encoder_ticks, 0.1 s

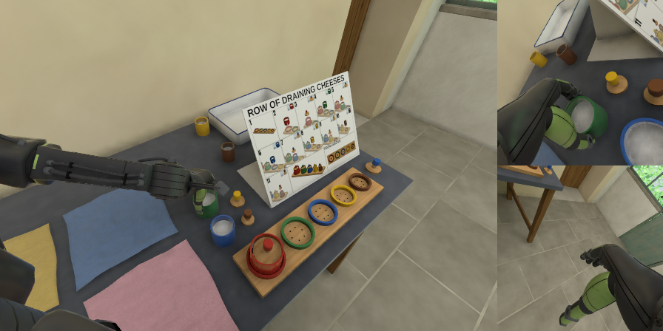R joints -44 40 92 114 87 -99 -26, 156 -569 191, 0 0 -100, 100 0 0, 96, tips 15 -12 123, 21 106 124, 4 106 125, -13 107 122, -28 104 102. L joints 92 65 -118 126 34 -62 90, 431 263 49, 0 0 -100, -99 -15 0, 64, tips 15 -8 125, 24 -87 126, 6 -87 125, -10 -42 59, -21 -41 53. Torso joints 404. Base. Head 18 45. Camera 97 24 576, 67 22 -71, 31 -95 0
1543,2504,3091,3348,3037,919,1753,96,15,-12,123,21,106,124,4,106,125,-13,107,122,-28,104,102,3090,2787,706,3484,2432,1339,3074,64,15,-8,125,24,-87,126,6,-87,125,-10,-42,59,-21,-41,53,404,0,0,2048,2253,2559

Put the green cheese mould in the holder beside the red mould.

1543,2504,3091,3348,3037,918,1752,96,15,-12,123,21,106,124,4,106,125,-13,107,122,-28,104,102,3105,2793,714,3493,2455,1329,3059,48,16,-14,125,24,-84,126,6,-85,125,-10,-42,59,-21,-41,53,404,0,0,2048,2253,2559
